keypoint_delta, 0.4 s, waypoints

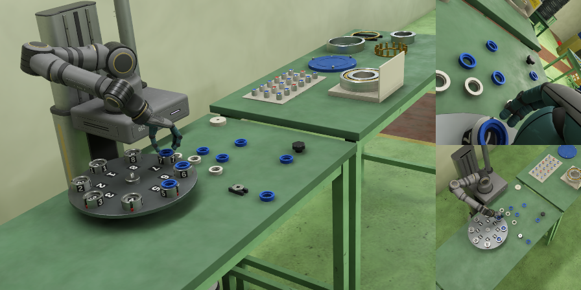R -215 687 1553, 0 100 0, 96 0 28, 34, tips 13 17 104, 20 64 105, 5 64 105. Base. Camera 783, -4 41 91, 100 9 0

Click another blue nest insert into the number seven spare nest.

R500508500509500503491500497t500506499i500495500m500495500 B500500500
